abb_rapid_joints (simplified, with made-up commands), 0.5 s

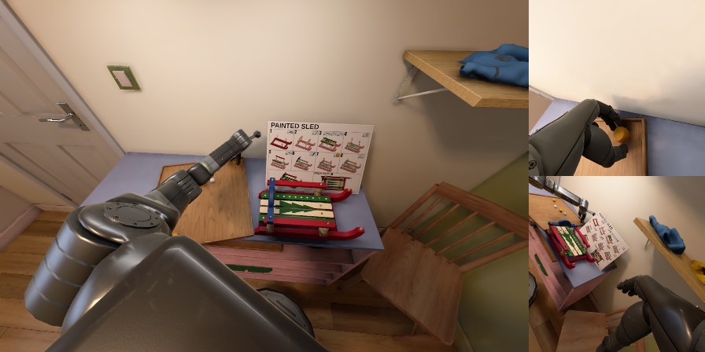R joints 73 59 -30 78 95 -103 -36, 472 -399 410, 0 0 -100, 57 82 0, 96, tips 15 -12 123, 21 106 124, 4 106 125, -13 107 122, -28 104 102. L joints 34 39 -23 62 8 -79 79, 514 541 26, 0 0 -100, -24 -97 0, 30, tips 15 -24 124, 24 -70 125, 6 -69 125, -10 -40 66, -21 -39 59. Torso joints 369. Base. Head 34 49. Camera 58 44 658, 54 37 -75, 57 -82 0
T_ROB_R: MoveAbsJ [73.1,58.7,-30.1,77.7,94.9,-102.8,-36.3], v10, fine, tool0;
T_ROB_R: g_MoveTo 96.0;
T_ROB_R: Set_thumb [15.0,-12.0,123.1];
T_ROB_R: Set_index [21.1,105.7,124.2];
T_ROB_R: Set_middle [4.0,106.3,125.3];
T_ROB_R: Set_ring [-12.5,106.7,121.6];
T_ROB_R: Set_little [-28.1,104.4,102.2];
T_ROB_L: MoveAbsJ [34.1,39.0,-23.2,62.3,8.2,-79.5,78.8], v10, fine, tool0;
T_ROB_L: g_MoveTo 30.3;
T_ROB_L: Set_thumb [14.7,-24.2,124.3];
T_ROB_L: Set_index [23.6,-69.5,125.3];
T_ROB_L: Set_middle [6.1,-69.4,125.2];
T_ROB_L: Set_ring [-9.8,-40.0,66.0];
T_ROB_L: Set_little [-21.2,-38.8,59.3];
Set_torso [368.6];
Set_base [0.0,0.0,0.0];
Set_head [34.4,48.6];

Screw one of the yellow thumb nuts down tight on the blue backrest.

T_ROB_L: MoveAbsJ [34.0,39.0,-23.2,62.4,8.2,-79.5,78.8], v10, fine, tool0;
T_ROB_L: g_MoveTo 22.9;
T_ROB_L: Set_thumb [14.7,-26.0,124.5];
T_ROB_L: Set_index [23.7,-67.7,125.5];
T_ROB_L: Set_middle [6.1,-60.4,125.2];
T_ROB_L: Set_ring [-9.8,-39.9,65.9];
T_ROB_L: Set_little [-20.6,-38.5,58.9];
Set_base [0.1,0.0,0.0];
Set_head [34.3,48.6];
